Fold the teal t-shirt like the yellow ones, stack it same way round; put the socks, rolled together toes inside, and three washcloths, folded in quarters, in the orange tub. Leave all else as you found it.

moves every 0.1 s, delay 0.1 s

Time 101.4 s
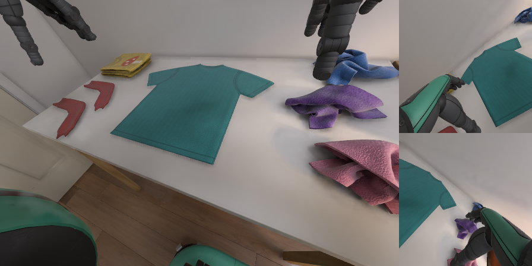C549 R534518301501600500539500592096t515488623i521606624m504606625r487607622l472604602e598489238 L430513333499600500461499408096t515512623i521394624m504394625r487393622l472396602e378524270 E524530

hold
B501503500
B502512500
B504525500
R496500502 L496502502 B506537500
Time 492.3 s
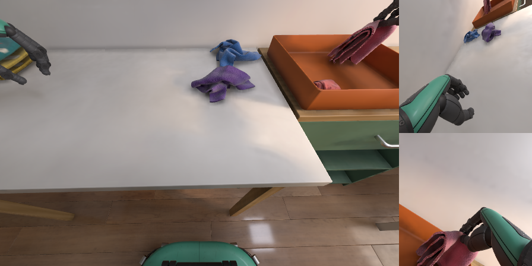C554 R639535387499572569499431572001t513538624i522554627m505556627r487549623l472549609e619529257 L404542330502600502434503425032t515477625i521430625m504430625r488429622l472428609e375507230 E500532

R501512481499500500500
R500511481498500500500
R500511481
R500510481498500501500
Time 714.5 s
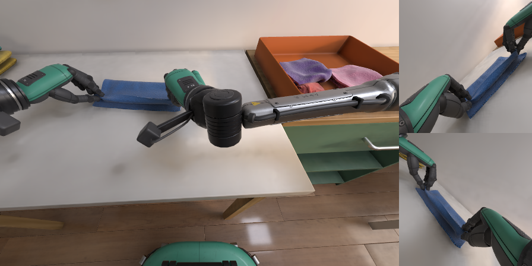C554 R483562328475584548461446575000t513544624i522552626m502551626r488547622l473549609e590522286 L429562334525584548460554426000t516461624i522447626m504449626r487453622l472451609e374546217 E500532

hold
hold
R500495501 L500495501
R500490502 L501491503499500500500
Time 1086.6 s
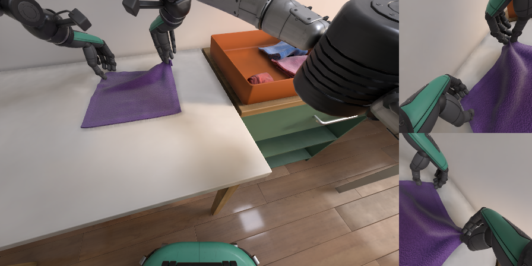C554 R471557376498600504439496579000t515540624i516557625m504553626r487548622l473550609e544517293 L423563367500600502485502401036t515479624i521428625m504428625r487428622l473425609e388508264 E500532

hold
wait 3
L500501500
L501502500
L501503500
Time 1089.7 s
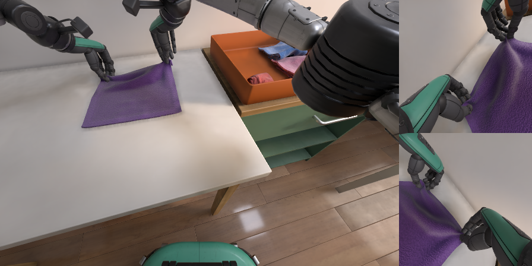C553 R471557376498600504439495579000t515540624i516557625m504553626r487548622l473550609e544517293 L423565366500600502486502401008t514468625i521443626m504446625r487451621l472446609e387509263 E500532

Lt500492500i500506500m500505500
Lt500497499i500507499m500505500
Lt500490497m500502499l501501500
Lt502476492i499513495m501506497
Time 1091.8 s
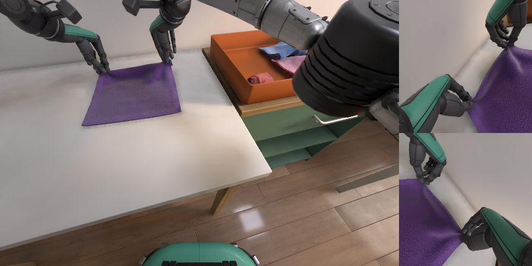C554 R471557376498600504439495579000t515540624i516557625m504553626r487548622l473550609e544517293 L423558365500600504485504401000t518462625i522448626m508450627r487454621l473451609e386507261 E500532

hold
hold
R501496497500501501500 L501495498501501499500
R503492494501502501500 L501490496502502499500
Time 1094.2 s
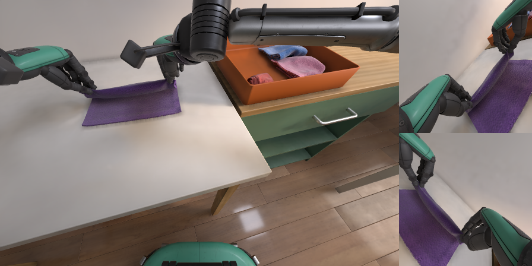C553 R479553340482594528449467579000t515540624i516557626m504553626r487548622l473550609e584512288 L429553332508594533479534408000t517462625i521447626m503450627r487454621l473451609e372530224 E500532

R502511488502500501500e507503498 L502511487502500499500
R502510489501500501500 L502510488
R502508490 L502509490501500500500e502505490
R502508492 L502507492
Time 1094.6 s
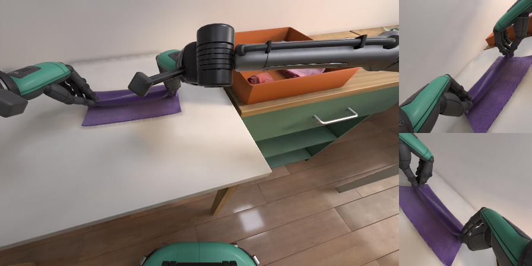C554 R480558335479593531449463578000t515540624i516557626m504553626r487548622l473550609e587515287 L430558326509593536480537410000t517461625i521447626m503450627r487454621l473451609e373537217 E500532

R501505495 L501504495
R500501498
hold
R500499500501500500500
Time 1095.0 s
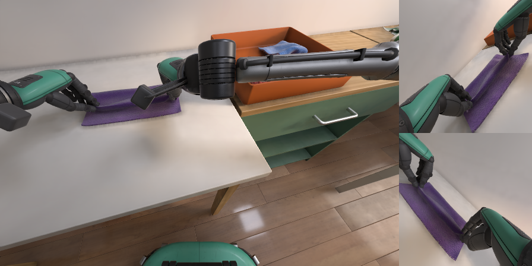C554 R480560333479593531449463578000t515540624i516557626m504553626r487548622l473550609e587516287 L430560324509592537479538410000t517461625i521447626m503450627r487454621l473451609e373537215 E500532

hold
R500500500
hold
hold
R501501498501500500500 L500501497501500500500
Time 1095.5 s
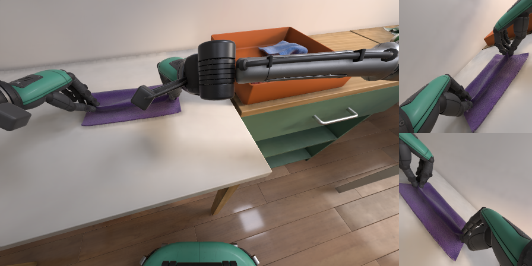C554 R480560333479593531449462578000t515540624i516557626m504553626r487548622l473550609e587516287 L430560324509593537479538410000t517461625i521447626m503450627r487454621l473451609e373537215 E500532

R501502495502500501500 L501502495502500500500
R502503493502500502500 L501502493503500499500
R502503493503500502500 L501502493504500499500
R502503494503500502500 L500503494504500499500
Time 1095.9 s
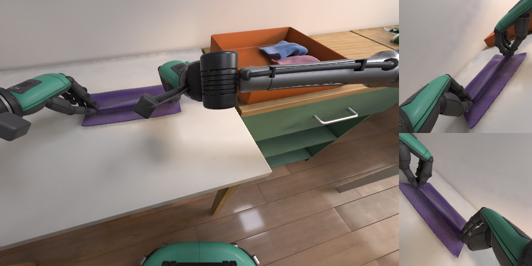C554 R481561331477591534450459577000t515540624i516557626m504553626r487548622l473550609e589517286 L431561322509591540480541411000t517461625i521447626m503450627r487454621l473451609e374540212 E500532

R501502494502500501500 L500502495
R501501497 L500501497501500500500
hold
hold
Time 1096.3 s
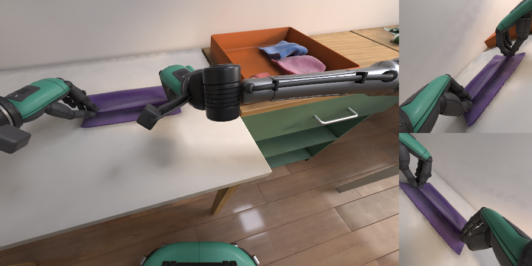C554 R481562329476590536451457576000t515540624i516557626m504553626r487548622l473550609e590519286 L431562320510590543480544412000t517461625i521447626m503450627r487454621l473451609e375542208 E500532

hold
hold
R500500500498500498500t505533483m501489494l499500500 L501499500496500501500t503463481r500499500
R500499501495500496500t503522490i503487495m500496496r499506500l498505501 L501498499493500502500t501474488i498514494m501505496r500493501l498494501
R500498500495500497500t501500498i504504500m499508499r500513501l498514501 L501498499493500502500t499498497i499496499m500491498r500487501l498487501
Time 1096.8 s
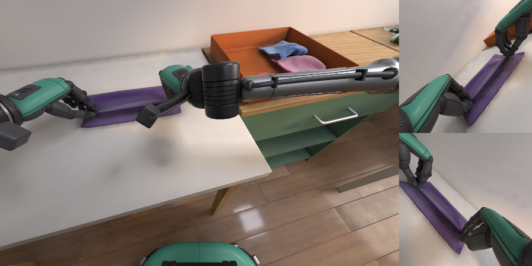C554 R481562329478591534450460577000t515540624i517557626m505553626r487548622l473550609e589519286 L431562320509592539480540411000t517461625i521447626m503450627r487453621l473451609e374542209 E500532

R500498499496500497500t500484500i502512500m499519501r499524502l500522500 L501498499495500501500t498515500i500484500m500478501r499481501l500479500
R500498498496500497500t499480500i503514499m500515499r500517500l501515499 L501498498496500501500t498519500i500483500m501483500r500480501l500484500
R500498497496500498500t499481501i502512499m500512499r501510499l501507499e497491500 L501498497496500501500t498519500i501483498m501485499r501487499l501492499
R500498497496500498500t500492501i501505500m500504499r501503498l501505499 L501499497495500501500t499508500i500493499m500495498l501494499
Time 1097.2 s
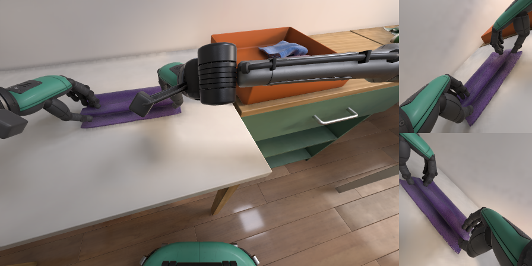C554 R481561329482594528448467579028t515526624i520569625m504569626r487570623l472570610e588516286 L431561319507594532479533408028t515475625i521432626m504432627r487432623l471431610e373539213 E500532

R500499496496500497500t500499501m500501500 L501499497495500501500t500501500i500499499m500498499
R500499496496500497500 L501499496495500501500r500499500
R501499495496500498500r500501500l500501500 L501499496496500501500
R501499494496500498500 L501499495496500501500t500499500
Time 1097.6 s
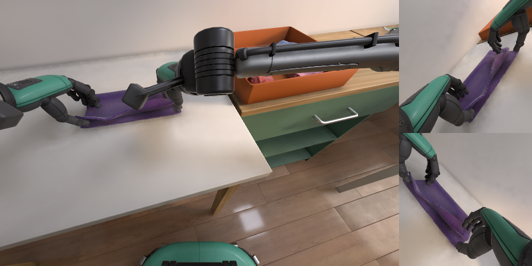C554 R481561327486596522447474581035t515522625i521572625m504572625r488571622l473574609e587513286 L431561317506597525479526406035t515479625i521428625m504428625r488428621l472426609e373537215 E500532

R501500494496500497500 L501500494495500501500
R500500494495500497500 L502500494494500501500
R501500494494500497500 L502500494494500502500
R501500494495500497500 L502500494494500502500
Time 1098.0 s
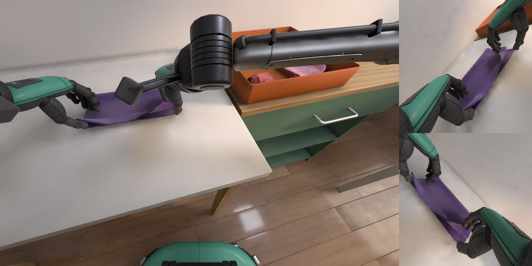C554 R482561324490598515446481582034t515522625i521572625m504571625r488572622l473574609e586511287 L432561315504598518478518404034t515478625i521429625m504429625r488428621l472426609e372535217 E500532

R501499493496500497500 L502500493495500501500
R501499492496500497500 L501499493496500501500
R501498492496500497500 L501498492496500501500
R501496492497500498500 L501496493496500501500
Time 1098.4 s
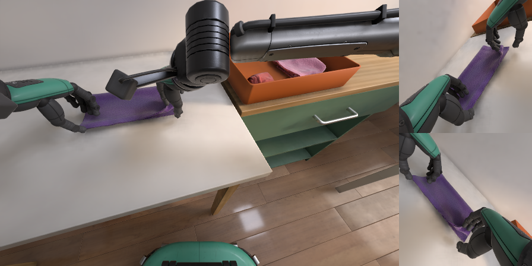C554 R483561321494599509446489583034t515522625i521572625m504571625r488572622l473574609e584510287 L432561312502599511478511403034t515478625i521429625m504429625r488428621l472426609e372534219 E500532

R501494493498500498500 L502494493497500500500
R503489495498500499500e501491497 L500489494498500500500
R504484497498500499500 L497484496498500501500
R507479499 L493479498
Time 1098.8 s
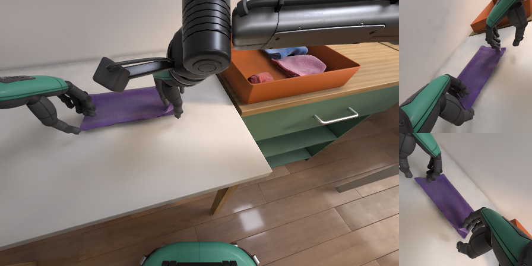C554 R484558318496600506445493583034t515522625i521572625m504571625r488572622l473574609e584508286 L433557309502600507478507403034t515478625i521429625m504429625r488428621l472426609e372533219 E500532

R509475502 L491476499499500500500
R510474504499500500500 L490474500499500500500
R509474505498500499500 L489474502498500500500
R508477505 L490477503
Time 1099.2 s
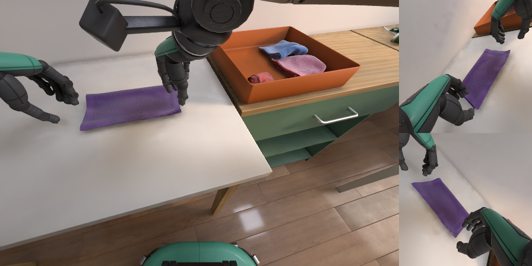C554 R487547319497600504445495584034t515522625i521572625m504571625r488572622l473574609e587504284 L429547308501600505478505403034t515478625i521429625m504429625r488428621l472426609e372532221 E500532

R506481504e502492495 L492482502
R504489503 L496490501
hold
L500500500
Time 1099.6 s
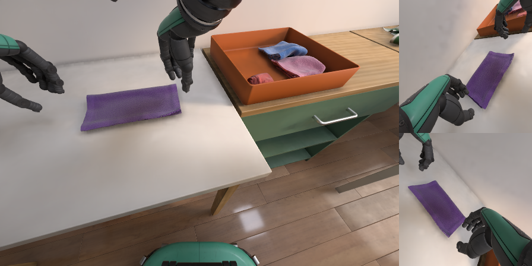C553 R490541321498600504445496584034t515522625i521572625m504571625r488572622l473574609e588502283 L426541309501600504478504403034t515478625i521429625m504429625r488428621l472426609e372529223 E500532

R500500500
R501499500t500498500i500502500m500502500r500502500l500502500 L501499500500501501500t500502500i500498500m500498500r500498500l500498500
R504499501500497500500t500497500i500503500m500503500r500503500l500503500 L504500502500504501500
R507499503500495500500 L508501504500507500500
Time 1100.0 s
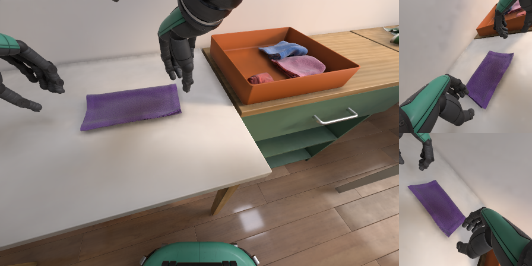C554 R490541321498600503445496584035t515522625i521572625m504572625r488572622l473574609e588502282 L426541309501600504478504403035t515478625i521428625m504428625r488428621l472426609e372529223 E500532

R510499504500494500500 L512501506500509500500
R511498505500493500500 L514501507500510500500
R512498505500491500500 L516502508500512500500
R513498506499490500500 L517503508500513500500
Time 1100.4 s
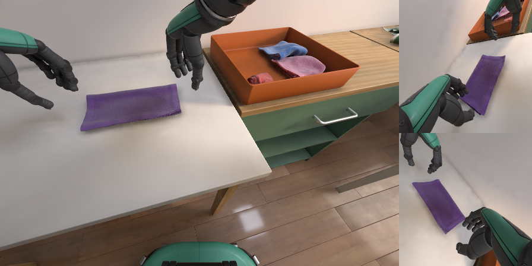C554 R494541323498600503437496577040t515519625i521574625m504574625r488575622l473577609e592504281 L431542312501600503463503407038t515480625i521427625m504427625r488426621l472424609e372526226 E500532

R513498506499490500500 L518503509500514500500
R514498506500490500500 L520504510500515500500
R514498507500490500500 L522505511500516499500
R514498507500491501500 L523504512500516499500
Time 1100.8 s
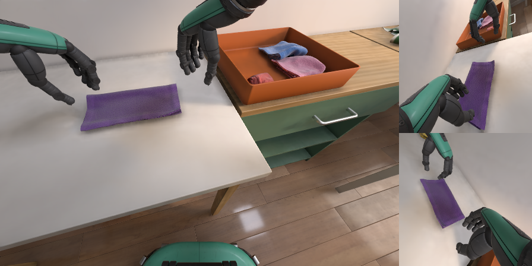C554 R500540326498600503426496567040t515519625i521575625m504574625r488575622l473577609e597508279 L440544316501600502444502417038t515480625i521427625m504427625r488426621l472424609e373520232 E500532

R514499507500491501500e509505495 L524504514501516500500e507484523
R513499507500492500500 L526505515501516500500e509486526
R513499507500492500500 L527506515500516499500
R513499506500492501500 L527507515500517499500
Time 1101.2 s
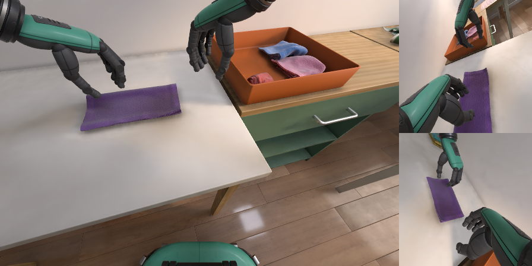C554 R505540329497600503419496558040t515519625i521575625m504574625r488575622l473577609e600510277 L449545322502600502427503431038t515480625i521427625m504427625r488426621l472424609e376513242 E500532

R513499506500492501500 L526508515501517500500
R512499506500492500500 L526508514501516500500
R510499506500492500500 L525509513500515500500
R509499506500493501500 L522510512500514500500
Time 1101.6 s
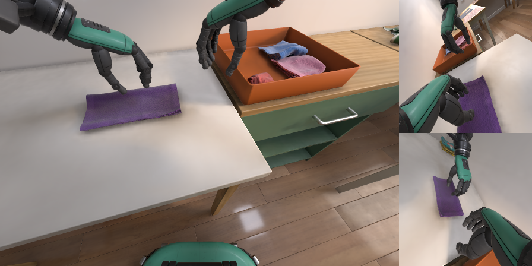C554 R511539332496600502412495547040t515519625i521575625m504574625r488575622l473577609e602513276 L462549329502600501411503455038t515480625i521427625m504427625r488426621l472424609e383507255 E500532

R509499505500494501500 L520511510500512500500
R509499504500494500500 L518513508500510500500
R507499503500494500500 L516515506500508500500
R505500503500494500500 L514516506500506500500
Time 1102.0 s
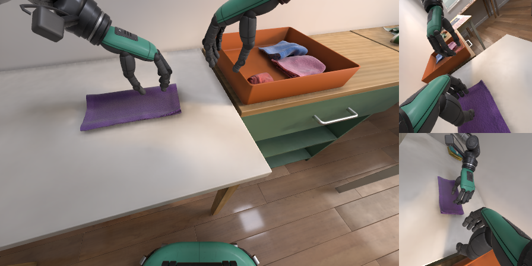C554 R515539334495600502408494538040t515519625i521575625m504574625r488575622l473577609e603515276 L471555333502600500404502471038t515480625i521427625m504427625r488426621l472424609e390506265 E500532

R505500503500495500500 L512516505501504501500
R504500502500496500500 L510514504501504501500
R502499501 L505508502
hold
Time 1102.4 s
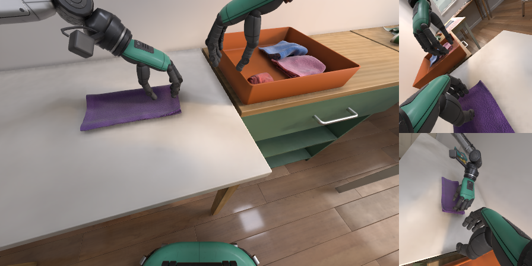C554 R517539335495600502405494532040t515519625i521575625m504574625r488575622l473577609e603517277 L475561335501600501403501477038t515480625i521427625m504427625r488426621l472424609e394508271 E500532

L500500499
hold
hold
L500501500
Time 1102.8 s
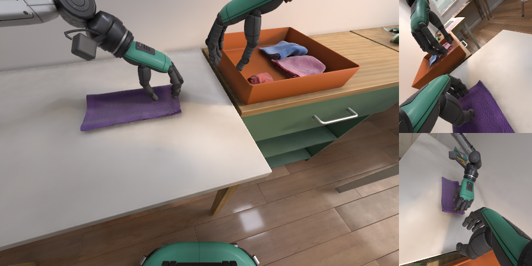C554 R517539336495600502405494532040t515519625i521575625m504574625r488575622l473577609e603517277 L476562335501600501403501478038t515480625i521427625m504427625r488426621l472424609e394508271 E500532

L500502500
L500503500
L500503500
L500503499
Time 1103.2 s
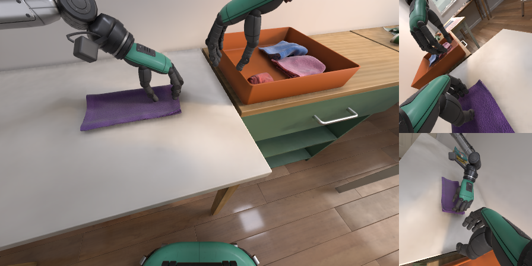C554 R517539335495600502405494532040t515519625i521575625m504574625r488575622l473577609e603517277 L476563335501600501403501478038t515480625i521427625m504427625r488426621l472424609e394508271 E500532

L500502499
L500502500
L500503500
L500503499
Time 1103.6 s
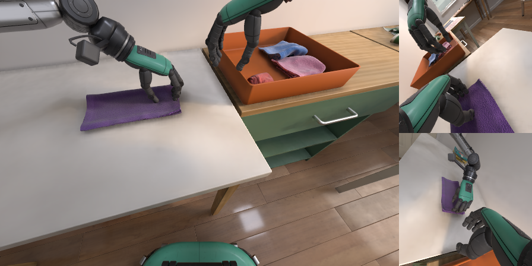C554 R517539335495600502405494532040t515519625i521575625m504574625r488575622l473577609e603517277 L476564335501600501403501478038t515480625i521427625m504427625r488426621l472424609e394509271 E500532

L500503499
L500503500
Lm500500501
Lt501500500
Li500500501
L500503499
Lm499499500
L499503500499500500500
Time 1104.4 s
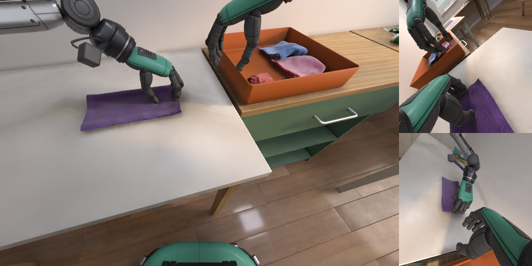C553 R517539336495600502405494532040t515519625i521575625m504574625r488575622l473577609e603517277 L476564335501600501403501478038t515480624i521427626m504427625r488426621l472424609e394509272 E500532

hold
hold
Lt501497500i500505500m500502501r500502500l500503500
L499503499t500495500i500507499m500505500r500505500l500506500
